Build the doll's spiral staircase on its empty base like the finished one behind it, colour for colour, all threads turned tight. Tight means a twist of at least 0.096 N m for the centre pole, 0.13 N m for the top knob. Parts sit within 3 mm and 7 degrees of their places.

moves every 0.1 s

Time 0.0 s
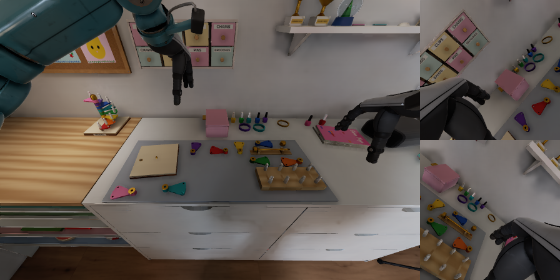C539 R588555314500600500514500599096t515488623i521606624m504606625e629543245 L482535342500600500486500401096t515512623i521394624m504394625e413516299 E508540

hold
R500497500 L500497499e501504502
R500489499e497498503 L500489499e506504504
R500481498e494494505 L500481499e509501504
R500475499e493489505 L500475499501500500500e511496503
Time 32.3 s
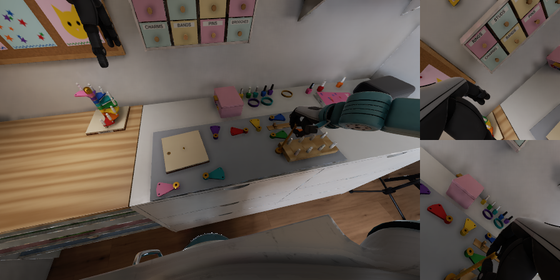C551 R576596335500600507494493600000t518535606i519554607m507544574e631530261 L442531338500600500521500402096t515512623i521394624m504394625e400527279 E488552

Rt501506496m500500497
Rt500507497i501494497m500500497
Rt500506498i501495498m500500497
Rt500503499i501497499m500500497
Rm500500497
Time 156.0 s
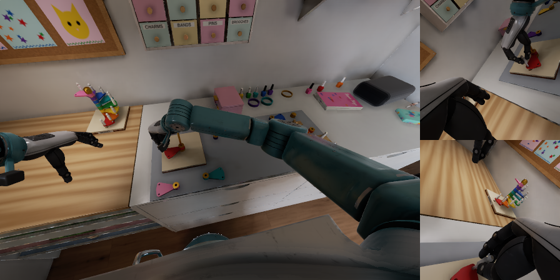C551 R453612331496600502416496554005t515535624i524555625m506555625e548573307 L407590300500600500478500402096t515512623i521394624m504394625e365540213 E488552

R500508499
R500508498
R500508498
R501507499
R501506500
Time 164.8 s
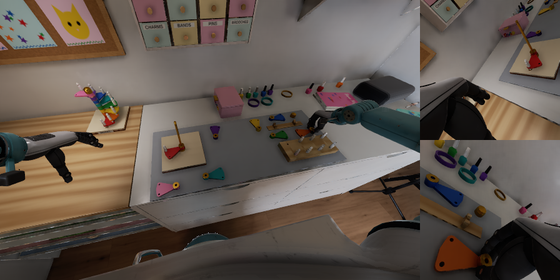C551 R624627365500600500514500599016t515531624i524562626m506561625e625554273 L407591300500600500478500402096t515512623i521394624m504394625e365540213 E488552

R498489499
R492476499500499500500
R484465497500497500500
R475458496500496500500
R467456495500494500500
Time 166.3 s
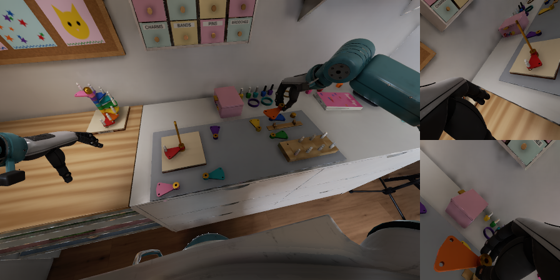C551 R564583355500600500476500597016t516531624i524562626m506561625e621550282 L406591300500600500478500402096t515512623i521394624m504394625e365540213 E488552

R444485491500488500500
R443487491500488500500
R443489490500489500500
R443490490499489501500
R442491491499489501500
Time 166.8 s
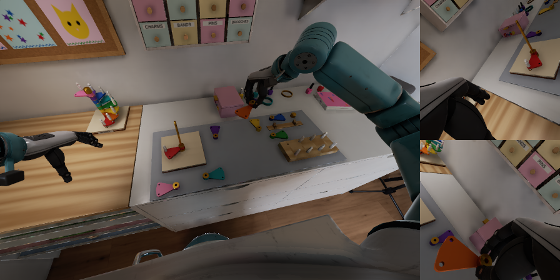C551 R534576350501600500456501590016t516531624i524562626m506561625e605554298 L407590300500600500478500402096t515512623i521394624m504394625e365540213 E488552

R442492491500489500500
R442493490500490500500
R443494490500490501500
R443496491500490501500e456495519
R443497491500491500500
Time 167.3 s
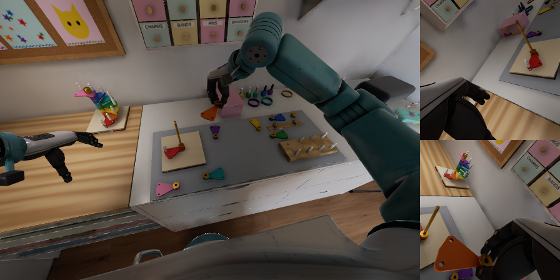C551 R503572345501600499440501580016t516531624i524562626m506561625e582555311 L407590300500600500478500402096t515512623i521394624m504394625e365540213 E488552

R444498491501492500500
R447500491501493501500
R454501492500495501500
R460502493500496500500
R467504494500497500500
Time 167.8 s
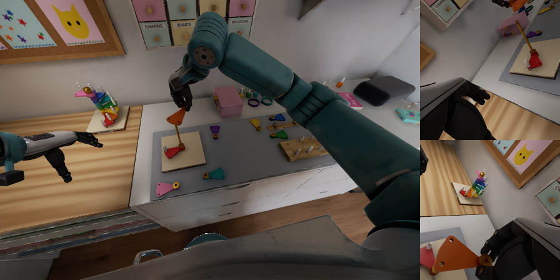C551 R476572340501600499431501572016t516531624i524562626m506561625e559553315 L407590300500600500478500402096t515512623i521394624m504394625e365540213 E488552

R473505495500498501500
R480508497
R487511498
R494510499
R498508500
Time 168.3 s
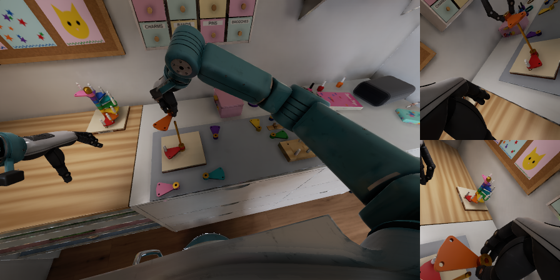C551 R467577339501600499430501571016t516531624i524562626m506561625e552555314 L407590300500600500478500402096t515512623i521394624m504394625e365540213 E488552

hold
hold
R501500500
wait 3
R501500499
R502501497499500501500
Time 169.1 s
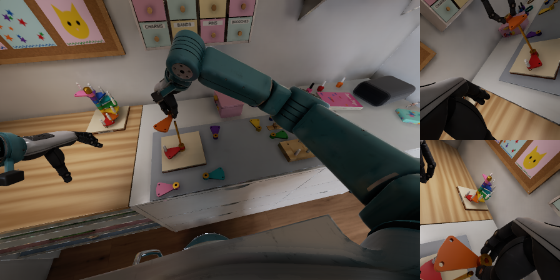C551 R467578339500600499430501571016t516531624i524562626m506561625e552556314 L407590300500600500478500402096t515512623i521394624m504394625e365540213 E488552

R504502495498501502500
R506502494498501503500
R506503494498501503500
R504503495498501502500
R502504498
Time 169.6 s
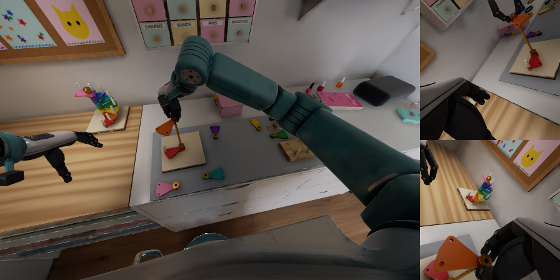C551 R469579336496600496431500572016t516531624i524562626m506561625e556558313 L407590300500600500478500402096t515512623i521394624m504394625e365540213 E488552

R500505499
R500507500
R500508500
R500508500
R500506500
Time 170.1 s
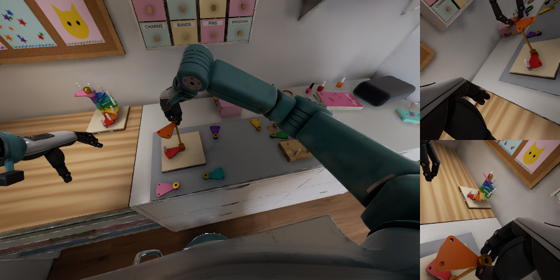C551 R469583335496600496431500572016t516531624i524562626m506561625e556561313 L407590300500600500478500402096t515512623i521394624m504394625e365540213 E488552

R500504500
hold
hold
hold
R500502500501500500500
R500504499502500500500
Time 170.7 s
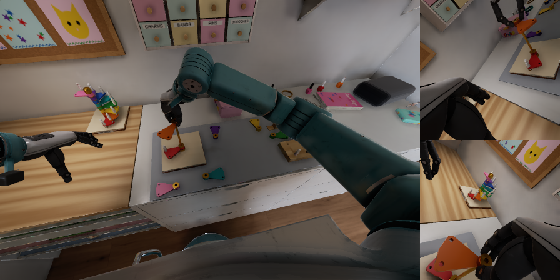C551 R469584335496600496431500572016t516531624i524562626m506561625e557561313 L407590300500600500478500402096t515512623i521394624m504394625e365540213 E488552

R500510499502500499500
R500515499502500499500
R500520500501500501500t502508498i499494498m500497499e506508497
R501522500498500504500
R502524501493500507500
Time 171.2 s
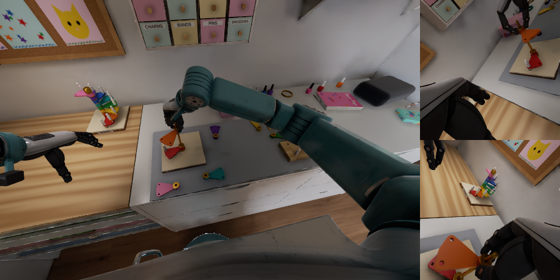C551 R469593335494600498431498573016t516530624i524561625m506561625e559566311 L407590300500600500478500402096t515512623i521394624m504394625e365540213 E488552

R502524502490500510500
R502525502488499512500
R502525502489499513500
R502526502491500510500
R502526501494500506500
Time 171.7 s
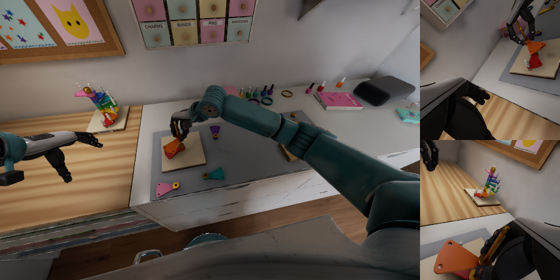C551 R469606336475595479431498572016t517530624i524561625m506561625e566576305 L407590300500600500478500402096t515512623i521394624m504394625e365540213 E488552

R501524500
R500520500
R500513500
R500507500
R500503500
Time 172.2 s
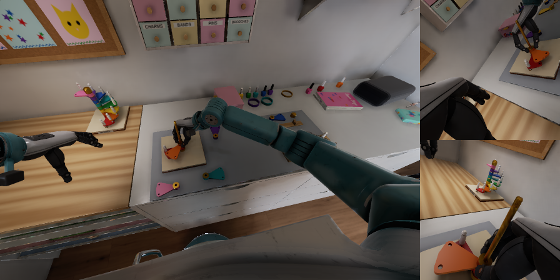C551 R470615336474594477431498572016t517530624i524561625m506561625e567580303 L407590300500600500478500402096t515512623i521394624m504394625e365540213 E488552

Rt499508498
hold
hold
Rt500504499i499497499m500499499
R501500500t501500500i500501500m500499500
R501499500t500499500m500501500
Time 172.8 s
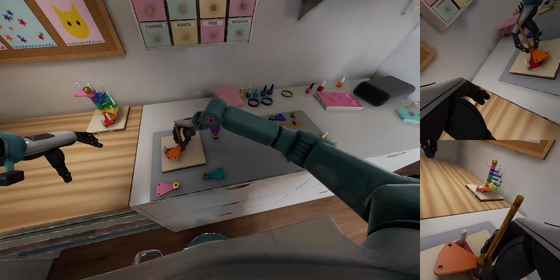C551 R470615336474594477431498572017t517530624i524562626m506561625e567580303 L407590300500600500478500402096t515512623i521394624m504394625e365540213 E488552

R501497501t500498500i500501500m500502500
R502492502t500498500i500501500m500503500
R504486503t500497500i500502500m500503500
R504476503t499493500i500508499m500508500
R503465503t499495500i500507500
